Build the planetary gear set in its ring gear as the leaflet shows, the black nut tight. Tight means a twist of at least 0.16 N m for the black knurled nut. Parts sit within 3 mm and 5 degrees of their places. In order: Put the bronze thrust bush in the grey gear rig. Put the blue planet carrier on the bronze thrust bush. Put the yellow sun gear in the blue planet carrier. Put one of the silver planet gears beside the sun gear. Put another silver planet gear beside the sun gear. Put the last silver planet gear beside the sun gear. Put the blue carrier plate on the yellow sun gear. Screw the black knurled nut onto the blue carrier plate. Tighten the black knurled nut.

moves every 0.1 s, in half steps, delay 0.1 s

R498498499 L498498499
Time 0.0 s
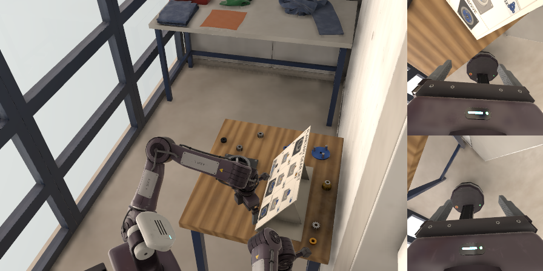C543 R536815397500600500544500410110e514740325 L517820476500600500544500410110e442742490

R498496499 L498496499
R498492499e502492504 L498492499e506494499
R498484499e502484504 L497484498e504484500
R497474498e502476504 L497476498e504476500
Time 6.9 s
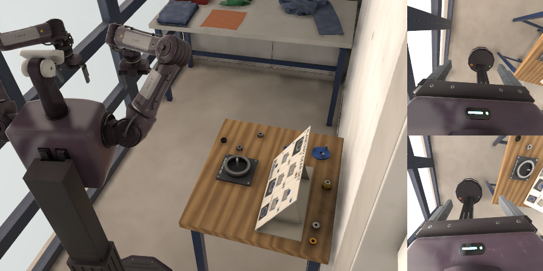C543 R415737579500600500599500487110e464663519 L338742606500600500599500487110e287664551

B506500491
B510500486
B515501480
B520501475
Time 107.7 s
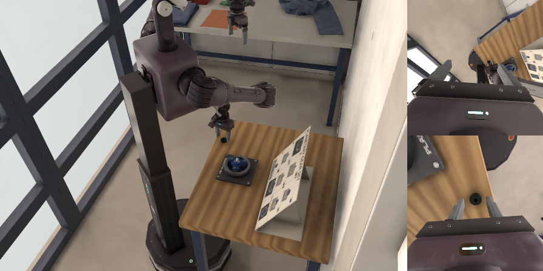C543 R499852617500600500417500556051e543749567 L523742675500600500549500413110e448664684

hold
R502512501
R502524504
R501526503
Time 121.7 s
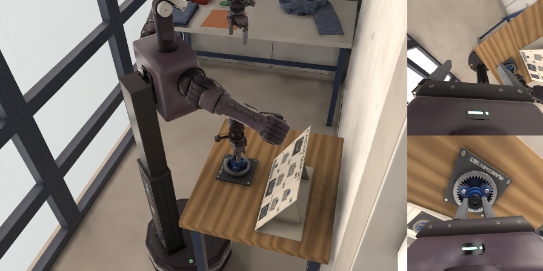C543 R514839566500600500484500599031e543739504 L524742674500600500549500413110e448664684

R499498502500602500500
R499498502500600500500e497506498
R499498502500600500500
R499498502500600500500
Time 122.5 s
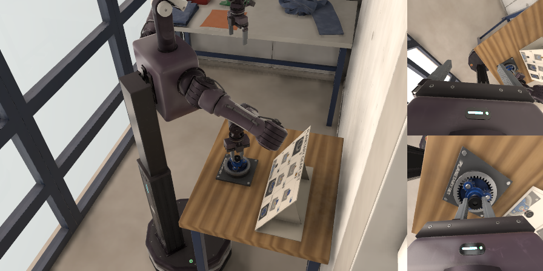C543 R514839566500600500598500518031e541743502 L524742674500600500549500413110e448664684

R499498502500600500500
R497498501500600500500e497504498
R497498501500602500500
R497498501500602500500
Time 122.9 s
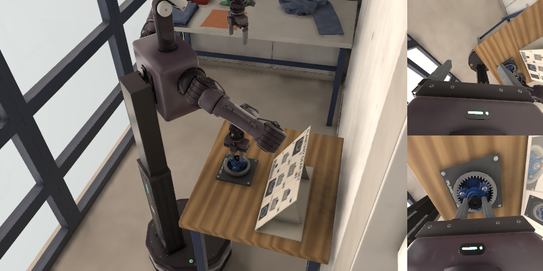C543 R514840566500600500583500444031e539744501 L524742674500600500549500413110e448664684

R497498501500594500510
R497498501500558500500
hold
hold
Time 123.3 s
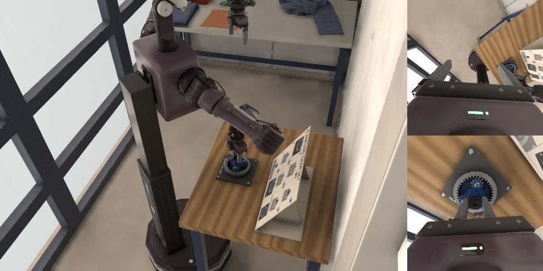C543 R514840566500600500542500409033e538746500 L524742674500600500549500413110e448664684

hold
R497500501500500500500
R498500499500494500500
R497500498500456500500e507494504
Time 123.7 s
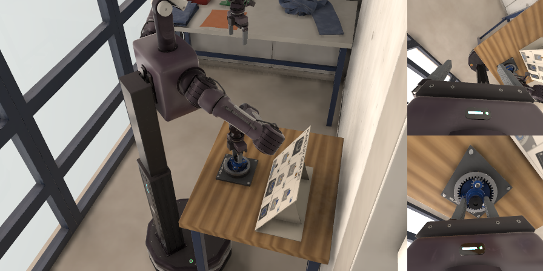C543 R514839567500600500542500409041e538746500 L524742674500600500549500413110e448664684

R497498498500418500500
R499498502500402500500
R497500501500400500500
R497500501501400498500e509490508
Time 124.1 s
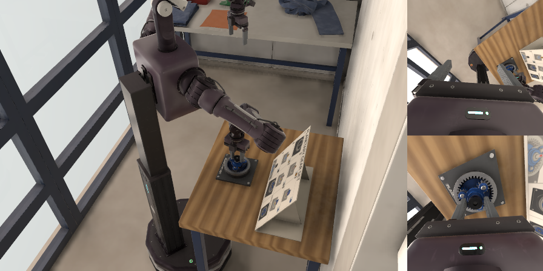C543 R514840566500600500586500449041e539745500 L524742674500600500549500413110e448664684

R498498499500398500500
R498498499500398500500
R497498501500398500500
R497498501500400500500
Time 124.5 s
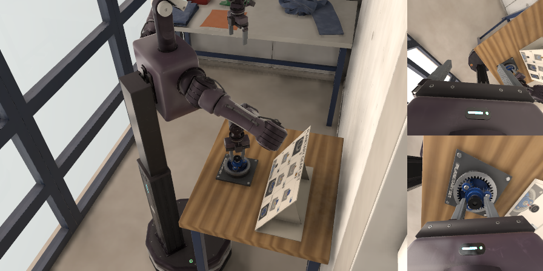C543 R514840566500600500597500524041e540743502 L524742674500600500549500413110e448664684

R497500501500400500500e511490509
R498500499500398500500
R498498499500398500500
R498498499500400500500
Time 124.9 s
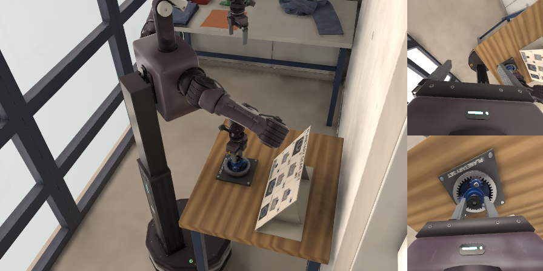C543 R514840566500600500552500585041e542741503 L524742674500600500549500413110e448664684

R497498501501400498500e510488506
R497500501501398498500
R498500499500398500500
R498498499500400500500
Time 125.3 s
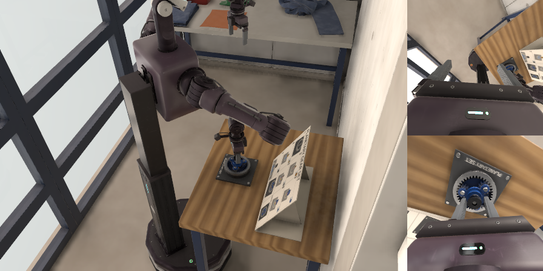C543 R514840566500600500477500597041e543739505 L524742674500600500549500413110e448664684

R497498501500400500500e510488511
R497500501500398500500
R500500500500398500500
R498498499500400500500
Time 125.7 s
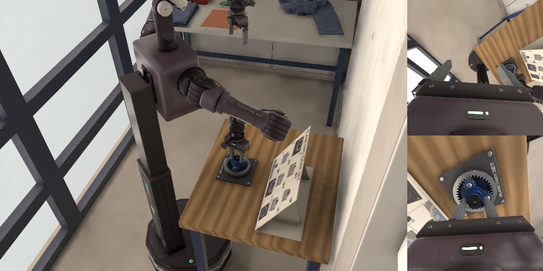C543 R514840566500600500416500554041e545737506 L524742674500600500549500413110e448664684

R497498501500400500500e510488514
R496498500500398500500
R498498499500398500500
R498500499500400500500e509486512
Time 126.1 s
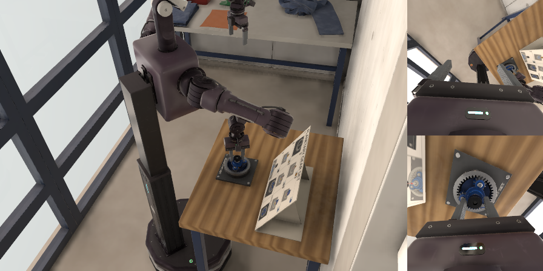C543 R514839566500600500402500480041e547735508 L524742674500600500549500413110e448664684

R498500499500400500500
R498498499500398500500
R497498501500406500500
R497500501500442500500
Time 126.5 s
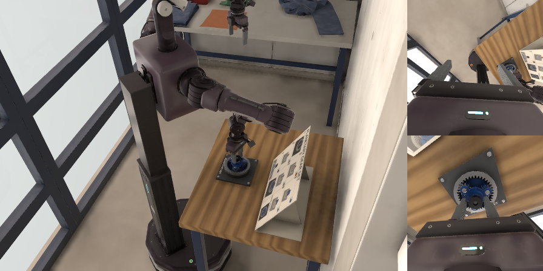C543 R514839566500600500444500417041e548732511 L524742674500600500549500413110e448664684

R498500499500480500500
hold
hold
R497498501500500500479
hold
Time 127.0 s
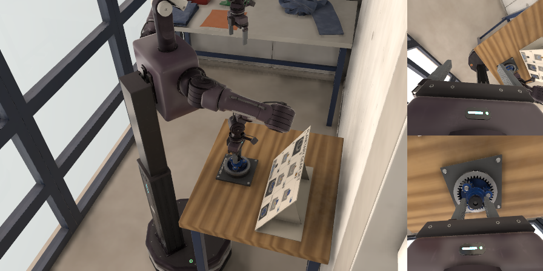C543 R514839566500600500459500409041e549731511 L524742674500600500549500413110e448664684

hold
hold
hold
hold
R499500502500508500500
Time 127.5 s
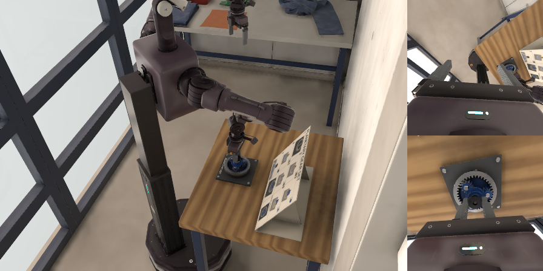C543 R514839566500600500459500409031e549731512 L524742674500600500549500413110e448664684

R499500502500544500500e500502496
R499500502500582500500
R499500502500598500500
R500500500500602500500
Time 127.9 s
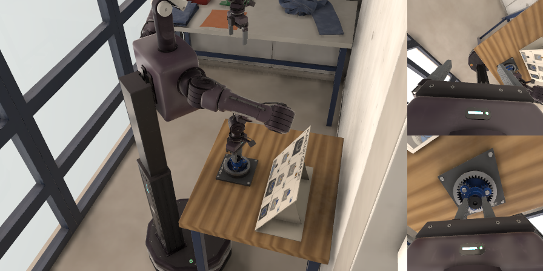C543 R514839566500600500432500427031e548732511 L524742674500600500549500413110e448664684

R498500499500602500500e494508491
R498500499500602500500
R497500501500602500500
R497500501500602500500
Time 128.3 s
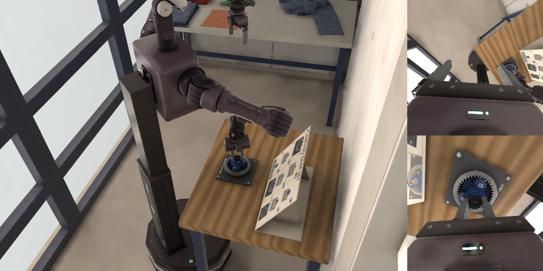C543 R514839566500600500400500496031e546735508 L524742674500600500549500413110e448664684

R497500501500602500500
R497500501500602500500
R497500501500602500500e497506498
R497500501500602500500
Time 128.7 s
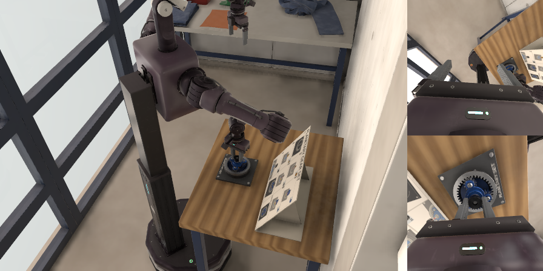C543 R514840566500600500426500567031e544738505 L524742674500600500549500413110e448664684

R497500501500602500500
R497500501500602500500
R497500501500602500500
R497500501500602500500
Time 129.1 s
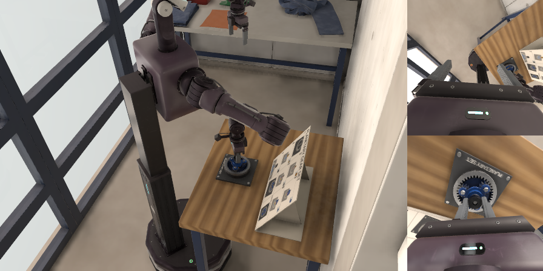C543 R514840566500600500494500600031e543739504 L524742674500600500549500413110e448664684

R497500501499600502500e499504502
R496500502499602502500
R496500502500602500500
R496500502500602500500
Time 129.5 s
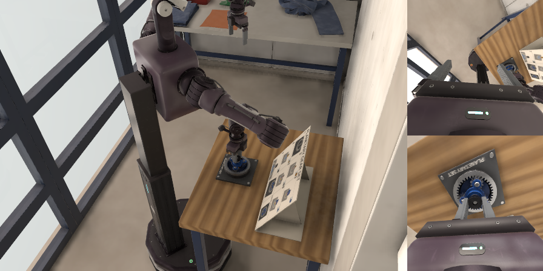C543 R514840566500600500566500575031e542741502 L524742674500600500549500413110e448664684

R496500502500602500500
R496500502500600500500
R498500503500600500500e498506499
R498500503500602500500
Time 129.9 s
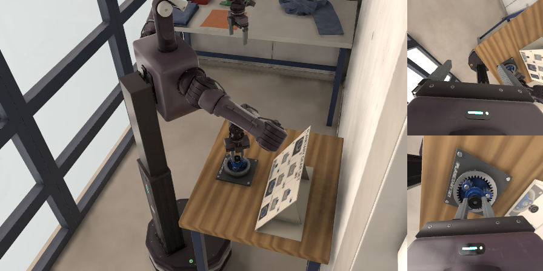C543 R514840566500600500600500507031e540744501 L524742674500600500549500413110e448664684

R498500503500602500500
R499500502502602501500
R499500502502602501500e494504499
R499500502500594500510
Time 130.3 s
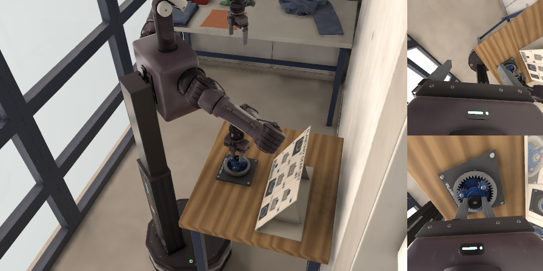C543 R514840566500600500576500435031e538745500 L524742674500600500549500413110e448664684

R499500502500558500500
R499498502502520501500
R499498502500504500500
R499500502500500500500
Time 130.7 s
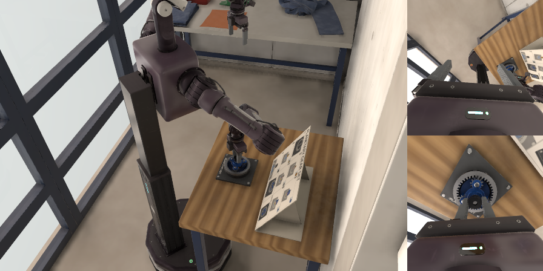C543 R514840566500600500540500408033e538746499 L524742674500600500549500413110e448664684

R497500501
R497498498500492500500
R497498498500456500500
R498500499500418500500
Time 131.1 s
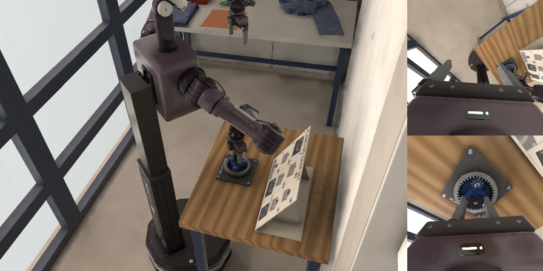C543 R514840566500600500541500409041e538746500 L524742674500600500549500413110e448664684

R497500501500402500500e511490509
R497498501500400500500
R499498502500400500500
R497500501500398500500
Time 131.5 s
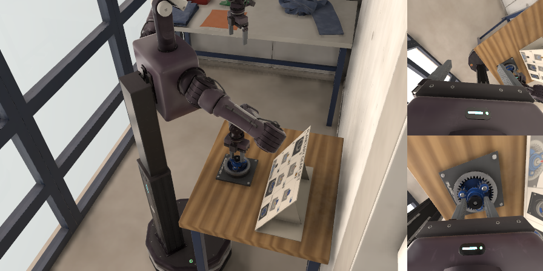C543 R514840566500600500590500456041e539744501 L524742674500600500549500413110e448664684

R498500499501398498500
R498498499501400498500e510488506
R498498499500400500500
R497498501500398500500
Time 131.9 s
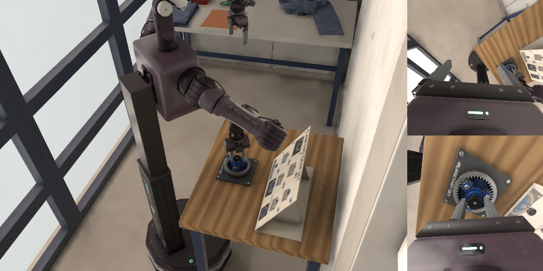C543 R514840566500600500595500531041e541743502 L524742674500600500549500413110e448664684

R497500501500398500500
R497500501500400500500
R497498501500400500500e512488512
R497498498500400500500
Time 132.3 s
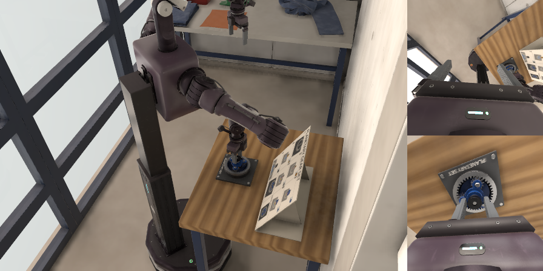C543 R514840566500600500546500589041e542741503 L524742674500600500549500413110e448664684

R498498499500398500500
R498500499500398500500
R497500501500400500500
R499498502500400500500e511490509
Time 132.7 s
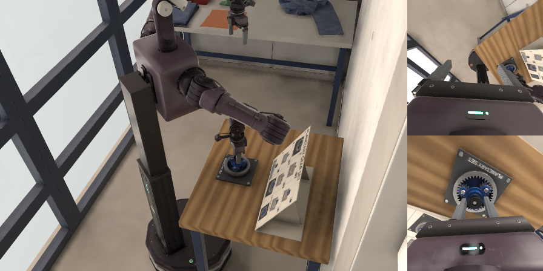C543 R514840566500600500471500596041e544739505 L524742674500600500549500413110e448664684

R498498499502400501500
R497498501502400501500e509486508
R498500499501398498500
R498500499501398498500
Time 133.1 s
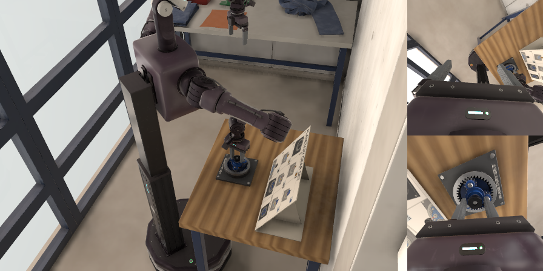C543 R514840566499600500413499548041e545737506 L524742674500600500549500413110e448664684

R498498499500400500500
R497498501500400500500e511484516
R497498501500400500500
R498500499500398500500
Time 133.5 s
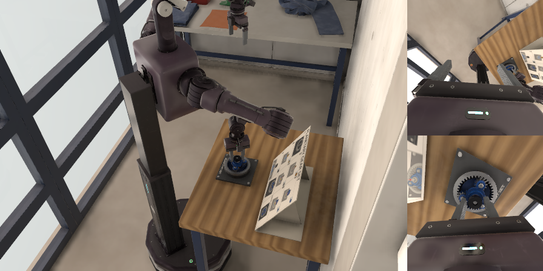C543 R514840566500600500404500474041e547734509 L524742674500600500549500413110e448664684

R498500499500398500500
R497498501500406500500
R497498501500442500500
R498500499
